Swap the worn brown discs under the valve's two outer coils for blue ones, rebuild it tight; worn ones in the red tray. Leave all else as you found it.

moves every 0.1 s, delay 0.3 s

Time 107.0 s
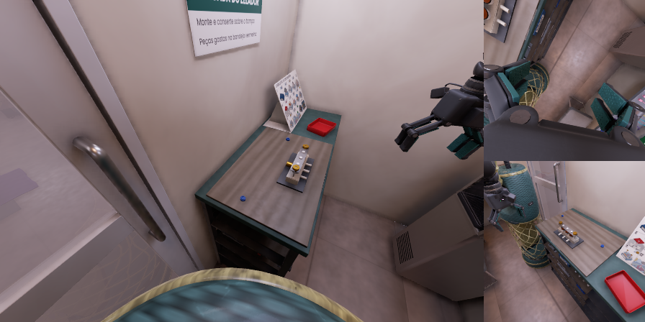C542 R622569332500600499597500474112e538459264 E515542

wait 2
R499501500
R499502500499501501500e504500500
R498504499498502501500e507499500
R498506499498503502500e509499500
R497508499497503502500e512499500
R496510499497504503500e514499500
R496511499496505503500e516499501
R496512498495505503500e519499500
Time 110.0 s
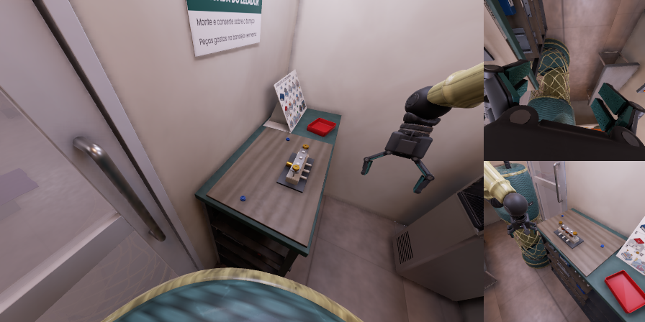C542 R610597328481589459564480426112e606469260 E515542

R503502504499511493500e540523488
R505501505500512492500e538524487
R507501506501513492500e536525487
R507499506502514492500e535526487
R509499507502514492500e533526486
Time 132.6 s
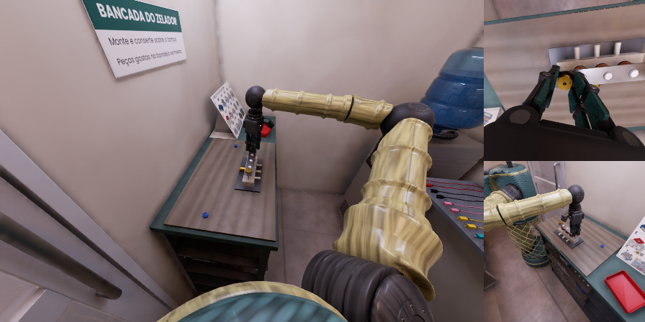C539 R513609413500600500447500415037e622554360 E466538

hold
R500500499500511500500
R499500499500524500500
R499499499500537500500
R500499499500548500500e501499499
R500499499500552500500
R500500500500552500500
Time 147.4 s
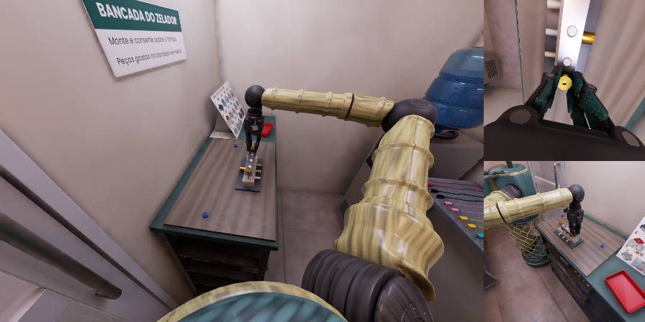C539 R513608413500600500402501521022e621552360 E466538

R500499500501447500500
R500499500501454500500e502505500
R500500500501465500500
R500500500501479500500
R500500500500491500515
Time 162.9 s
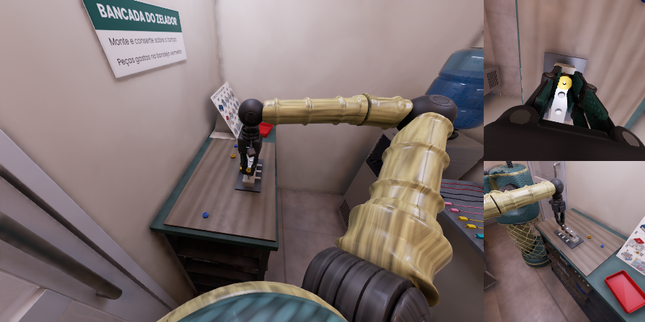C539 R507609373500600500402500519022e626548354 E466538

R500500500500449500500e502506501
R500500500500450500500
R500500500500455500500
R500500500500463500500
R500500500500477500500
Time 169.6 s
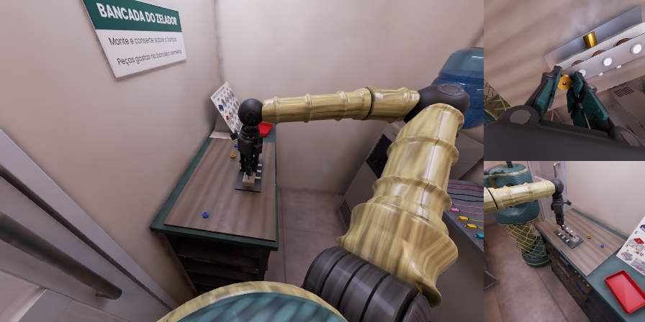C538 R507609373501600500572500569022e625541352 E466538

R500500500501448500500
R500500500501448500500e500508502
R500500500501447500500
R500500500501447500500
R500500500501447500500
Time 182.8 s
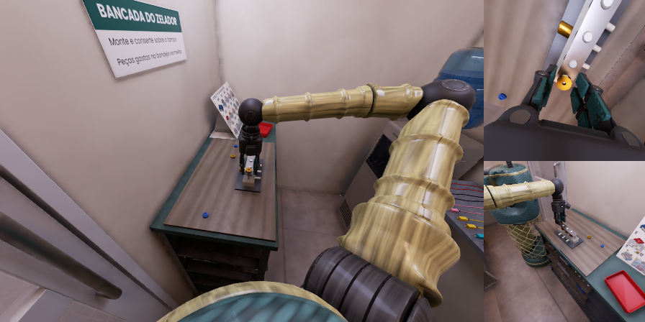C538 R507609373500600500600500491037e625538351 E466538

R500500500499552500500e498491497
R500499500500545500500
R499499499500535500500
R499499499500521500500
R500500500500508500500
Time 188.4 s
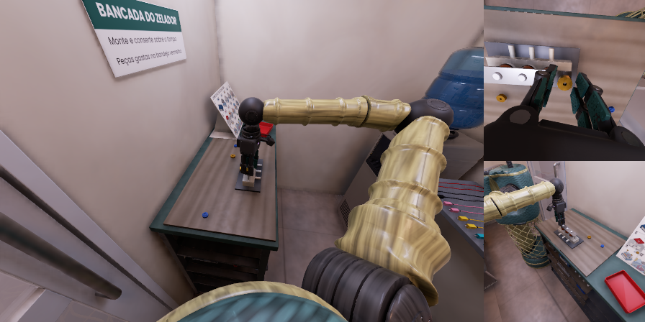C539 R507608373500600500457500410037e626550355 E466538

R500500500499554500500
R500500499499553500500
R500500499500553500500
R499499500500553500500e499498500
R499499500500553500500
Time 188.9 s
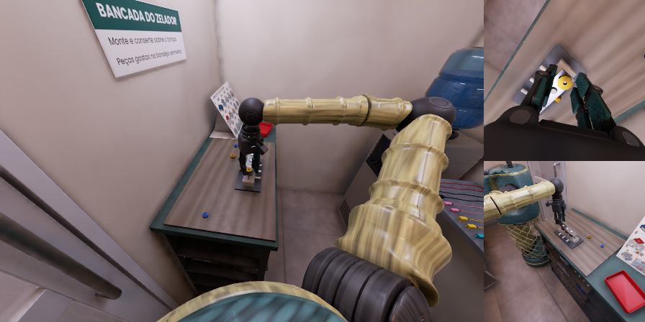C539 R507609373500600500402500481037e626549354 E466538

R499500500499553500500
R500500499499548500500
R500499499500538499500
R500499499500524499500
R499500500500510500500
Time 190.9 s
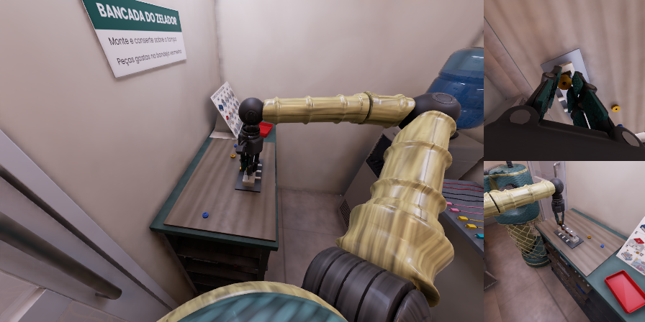C539 R507609373500600500427500569022e626546354 E466538

R500498500501447500500
R500497500501446500500
R500497500501447500500
R500497500500448500500e501508502
R500497500500447500500
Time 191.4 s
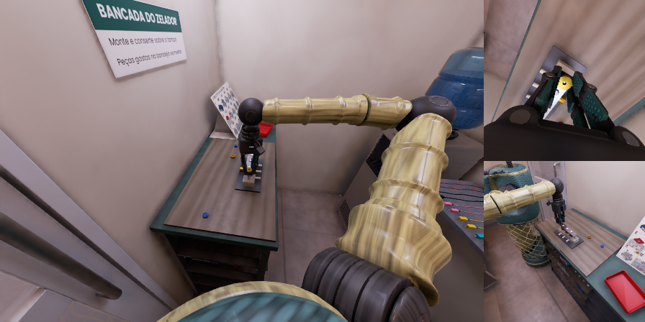C539 R507609373500600500403500478022e626548355 E466538

R500496500501453501500
R500497499501462501500
R500499499500476500500
R500500500500489499500
hold
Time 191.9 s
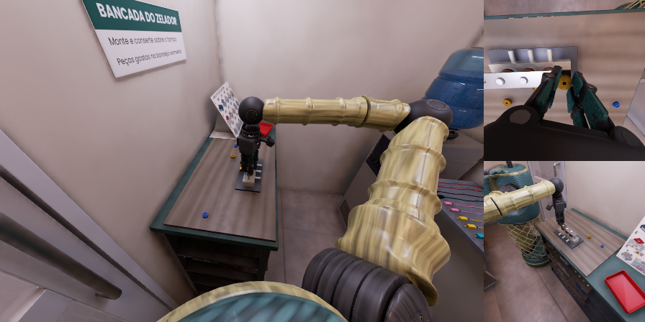C538 R507608373500600500459500409022e626551355 E466538

R500499499500500500500
hold
hold
R500495500
R498491499500502500500
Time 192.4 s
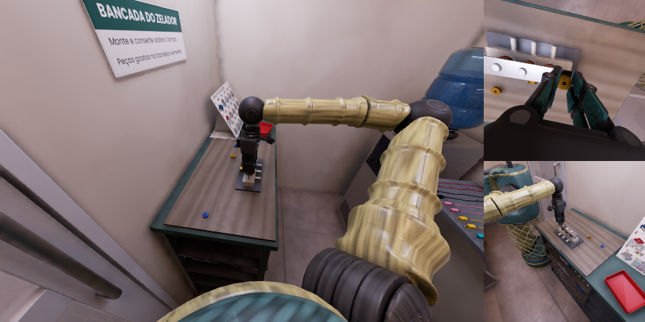C539 R507608373500600500473500404022e626551355 E466538

R493488498500509500500
R485489498500519500500
R475493496500532500500
R469498495500542500500
R468504495500547500500e469472512
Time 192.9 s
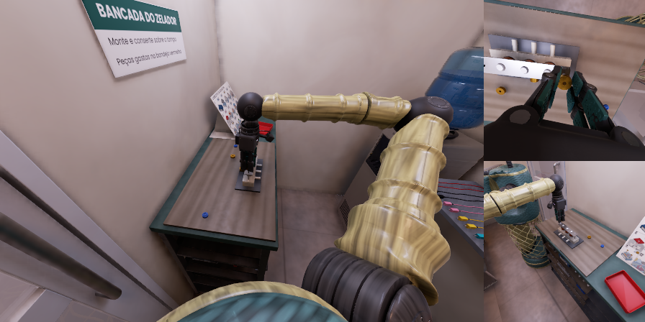C539 R505604373500600500464500407022e625549355 E466538

R470508495499548500500e469473510
R474516496499548501500e467459501
R478522497500548501500e467452495
R481526496501548500500e468464499
R482529496500549500500e468478505
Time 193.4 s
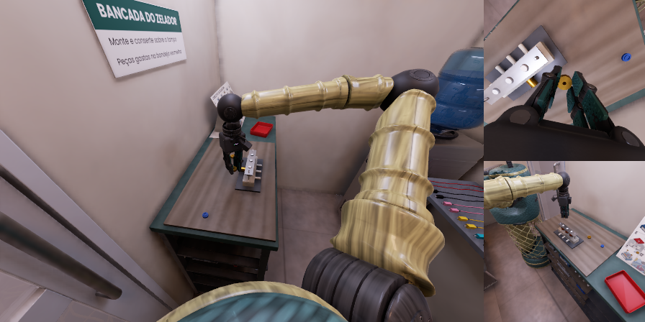C539 R490606371501600500408500460022e610534361 E466538

R484530498500545501500e470486507
R488528498500536501500e475490506
R492524497500525500500e481496507
R496518499500512500500
R499515500
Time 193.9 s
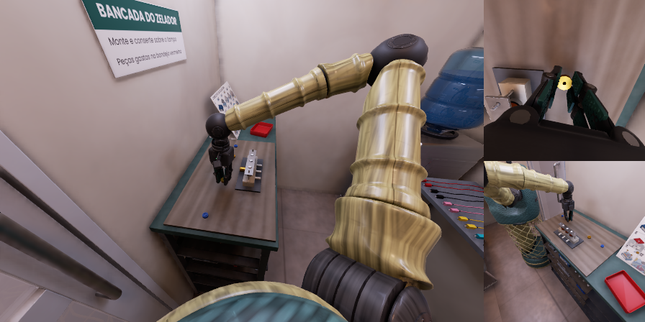C539 R480621370500600500410500544022e592517362 E466538

R500510500
R499505499
hold
hold
hold
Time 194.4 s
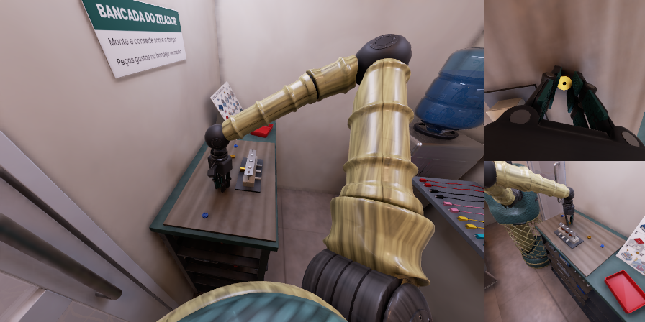C539 R478630369500600500418500558022e585516365 E466538

R500500500500500500518
hold
hold
hold
R500496500
R501488500
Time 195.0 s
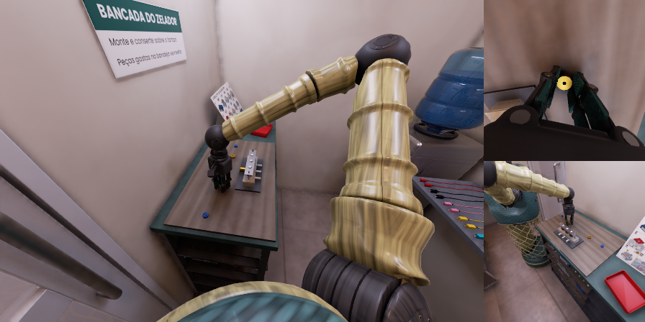C538 R478630369500600500418500558034e585517365 E466538

R503480502500498500516
R508475506500496500500e519501491
R514472510500493500500e527505490
R520467515500490500500e534507487
R525463519500487500500e537510486
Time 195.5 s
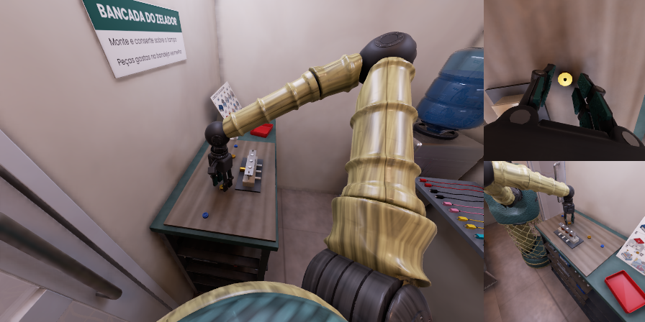C539 R479625370500600500418500557052e587515364 E466538

R530467522500486500500e539515486
R534476526500485499500e539520488
R538488529500485499500e536527490
R538498529501486499500e533528491
R532501525501489499500e527525493
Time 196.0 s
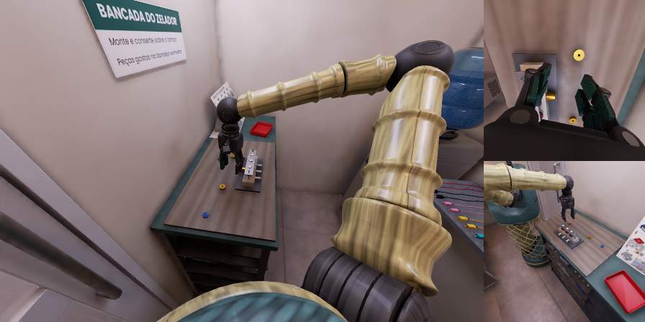C538 R491608378499600500408499540056e606520357 E466538

R524501518500492499500e517519496
R514501511
R506500505501498499500
R502500501
R500500500
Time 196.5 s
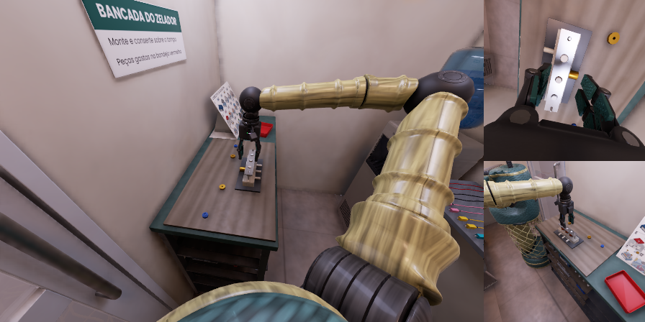C539 R508605392499600500402500518056e622534352 E466538

hold
hold
hold
R499506498500500500490
R499513498
R499515499
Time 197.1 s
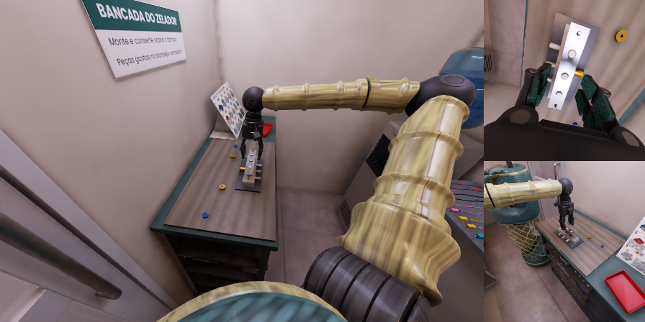C539 R510605393500600500401500516056e623535351 E466538

R499513500
R499509499
R500506499
hold
hold
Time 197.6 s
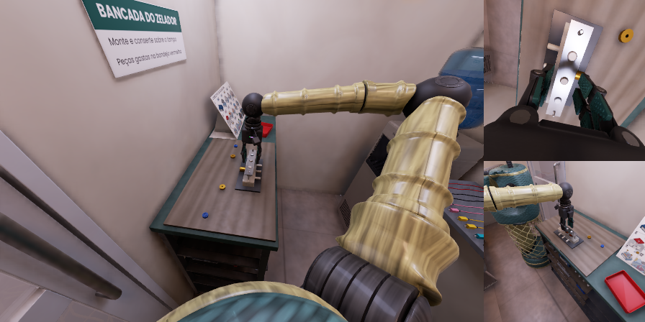C539 R510611393500600500401500516046e622536352 E466538

R499499500500500500482
hold
hold
hold
hold
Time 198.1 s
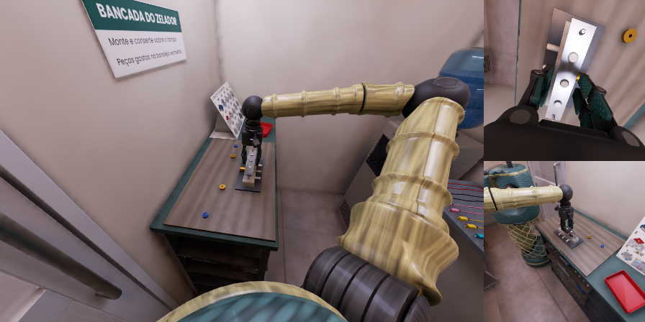C539 R510613393500600500401500516040e622537353 E466538

hold
R500495499
R499490499
R498484500
R495480500e496494500
R483483502
R470490504
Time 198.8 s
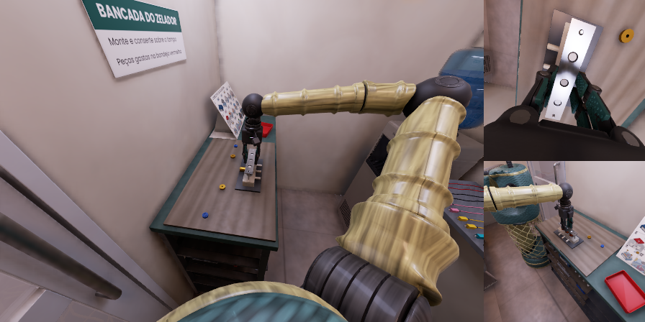C539 R510610393500600500401500516034e622536352 E466538

R457500506
R451509507
R451520508
R455529507e452493523
R457533507e454499522
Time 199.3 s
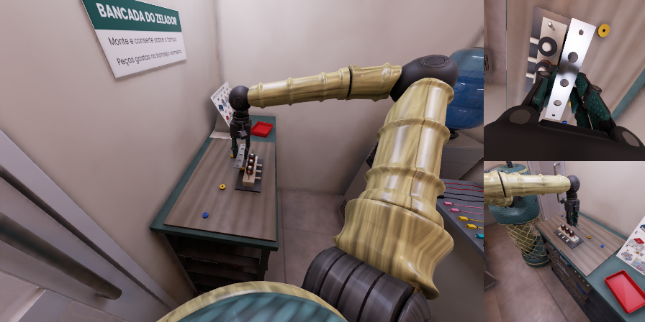C538 R496606395501600500401501516034e611526356 E466538

R459533506e455502520
R466529504
R477525503
R489520501
R497516501
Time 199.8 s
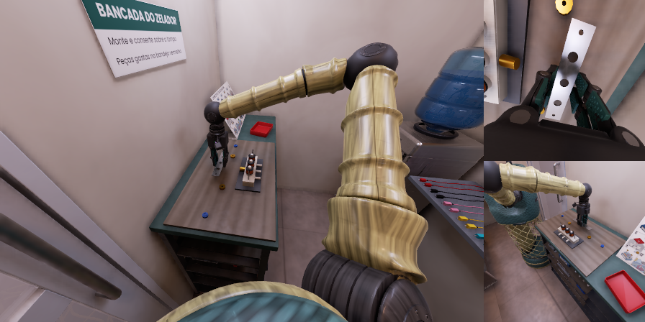C539 R472621399501600500401501516034e583521368 E466538

R500511500
R500507500
R501502500
hold
R500500499
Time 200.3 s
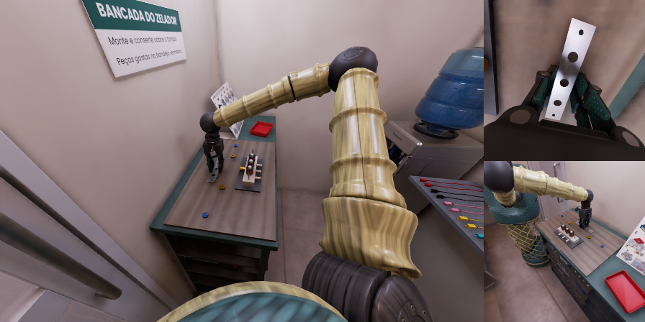C539 R468631400500600500401500516034e574523373 E466538

hold
R500500499500501500510
hold
hold
hold
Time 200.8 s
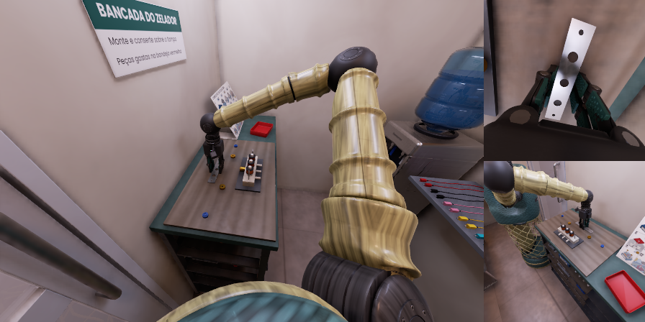C539 R468631400500600500401500516035e574523373 E466538

R499498500
R501490500
R504482500e510497496
R511477500500499500497e518498494
R520477502
R530472503500500500500
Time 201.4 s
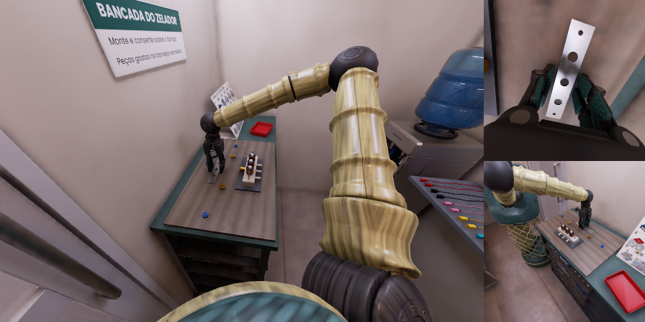C539 R469630400500600500401500517044e575522372 E466538

R538469503
R541467503e545505481
R542469504e544509482
R546476505e546515481
R548485505e545520482
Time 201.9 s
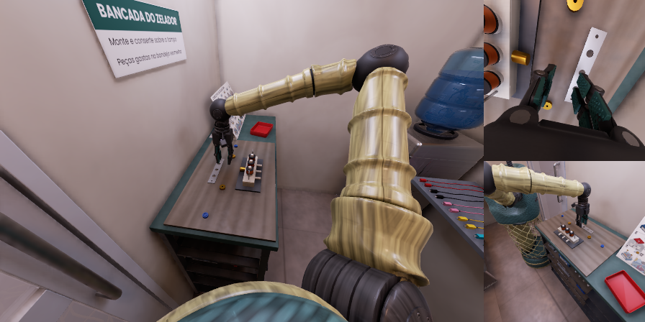C539 R481616401500600500401500517041e591522366 E466538

R544494504
R536499503
R523501502
R512501501
hold
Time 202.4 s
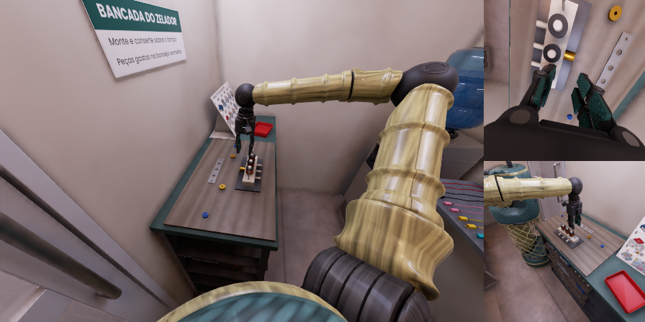C538 R505605404499600500401499517041e615531356 E466538

hold
hold
R500506499500500500485
R500513499
R500515499
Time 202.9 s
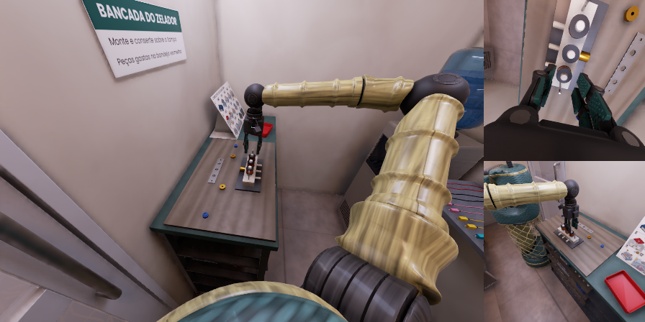C539 R512605404500600500401500517041e621535353 E466538

R499513500
R499509499
R499505499
R500502500
R500501500
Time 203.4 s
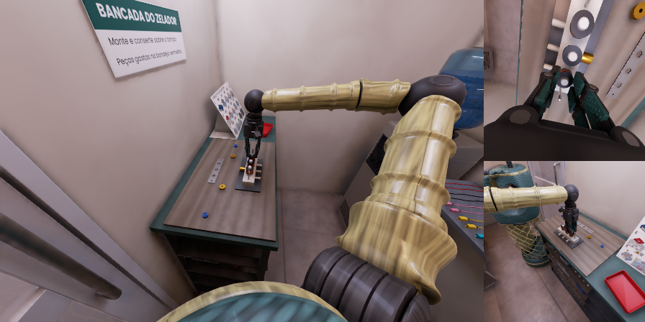C539 R512611404500600500401500517026e620536354 E466538

R500501500500500500474
hold
hold
hold
hold
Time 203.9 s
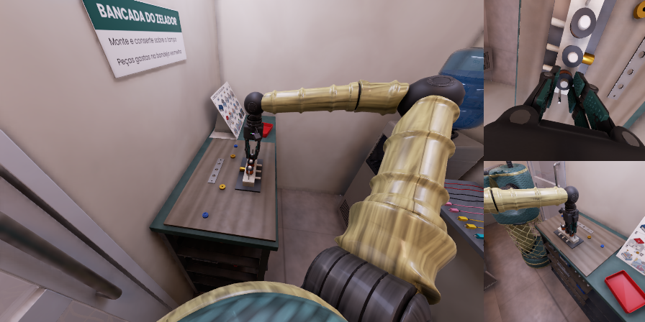C538 R512612404500600500401500517025e620536354 E466538

hold
R499497499
R500492499
R500485499e500499499
R499480499e501497498
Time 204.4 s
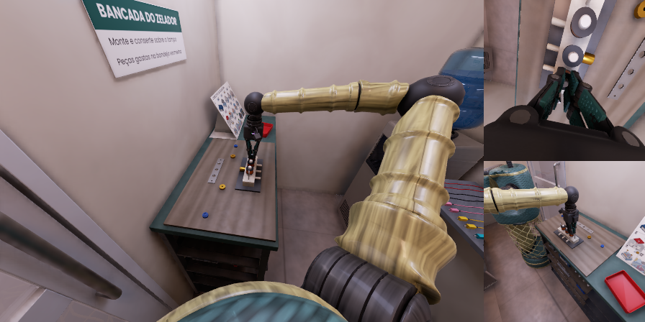C538 R512612404500600500401500517010e620536354 E466538

R499477500e500494497
R499477500e499493497
R496478500e496491499
R491480501
R477486503
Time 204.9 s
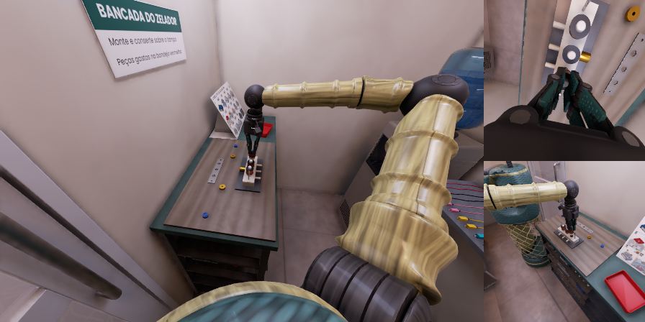C539 R512605404500600500401500517009e621535353 E466538

R463495505
R457509506
R459524506
R468536505e468499519
R476542504e475507518
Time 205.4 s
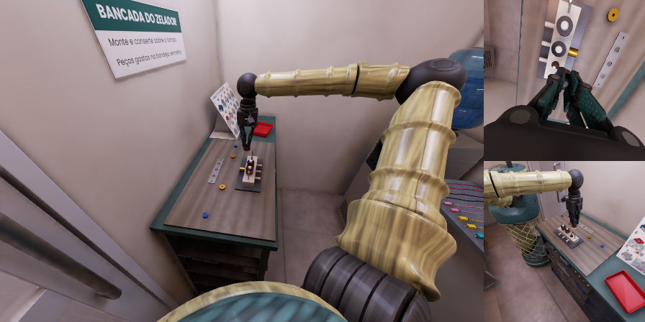C538 R503597406500600500401500517009e611526356 E466538

R484538502e483508513
R490531501e487507510
R495521499e493505506
R498515499e497505504
R500510499e499505503
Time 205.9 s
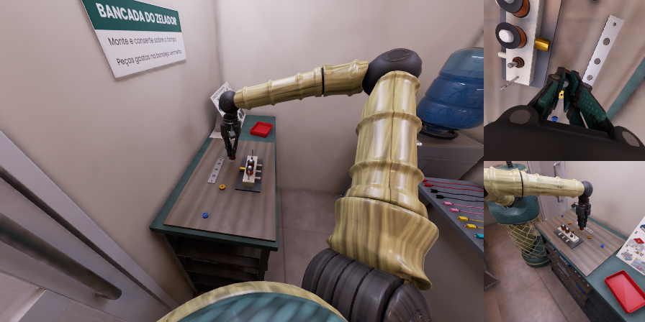C539 R487614408501600500401501517009e595524365 E466538

R501507500
hold
hold
R500499499500500500510
R500499499500500500518
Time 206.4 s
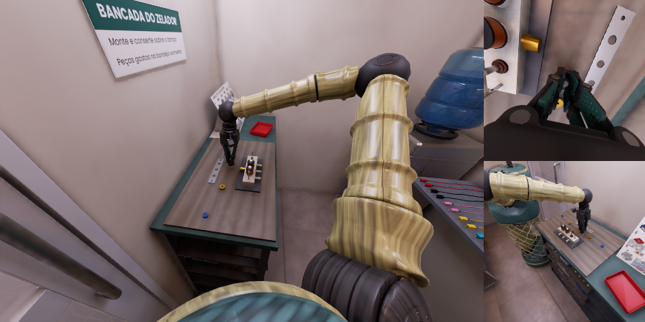C539 R486623408500600500401500517009e593526367 E466538

hold
hold
hold
R500498500
R500490500500501500500
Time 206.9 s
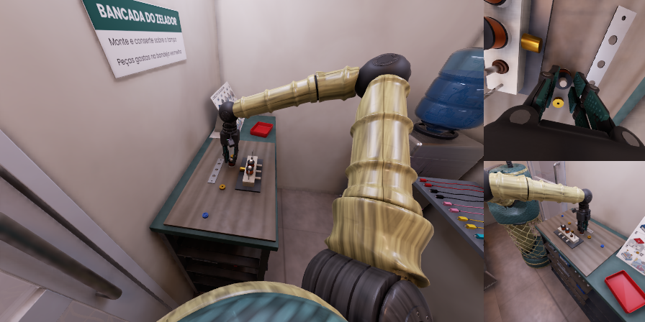C538 R486623408500600500401500517028e593526367 E466538

R501482499500503500500
R504478498500512500500
R508477498500522500500
R513477497500534500500e512489487
R517478497499543499500e513489486
R520482497499547499500e515488484
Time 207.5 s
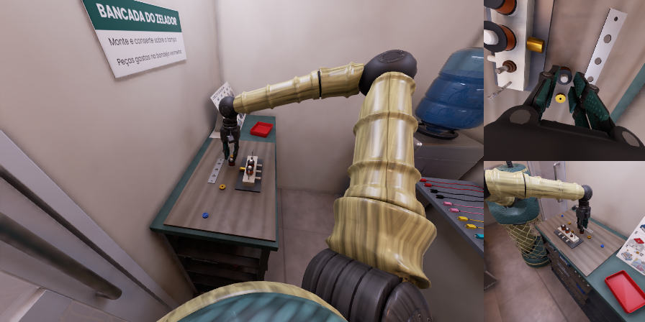C539 R487616408500600500403500524028e594523365 E466538

R522486496500549500500e516488483
R524491495500549500500e517490483
R525496495499548500500e516491483
R522500496499542499500e513493486
R518500497500534499500e510495489
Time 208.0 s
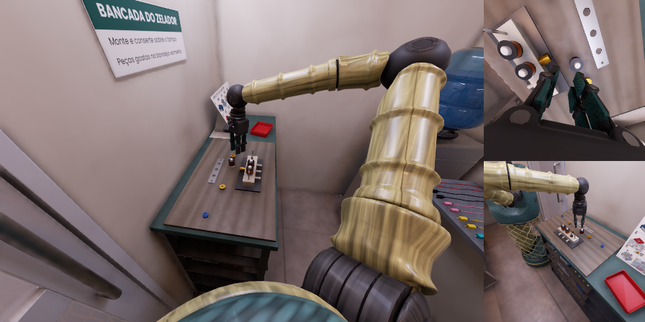C539 R495607407500600500440500580028e602517357 E466538

R512500498500521499500
R507500498500510500500
R503500499500504500500
hold
hold
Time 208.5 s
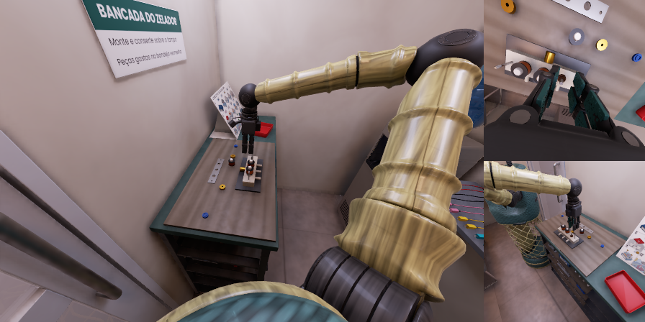C538 R507605405500600500513500599028e609515350 E466538

hold
hold
R499506500500500499493
R499513500
R499520500
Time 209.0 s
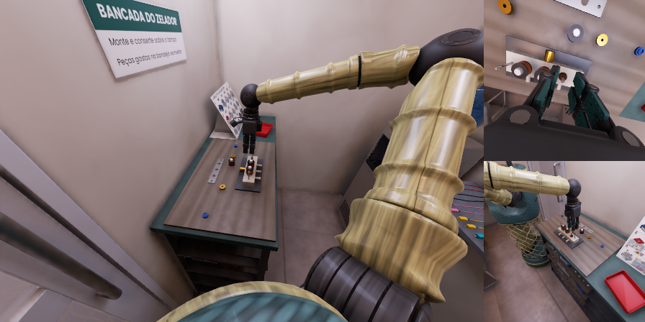C539 R508606405500600500517500599028e610515349 E466538

R500522500
R500517499e500509506
R499511499e502508504
R500506499e501504502
R500505499e500501501
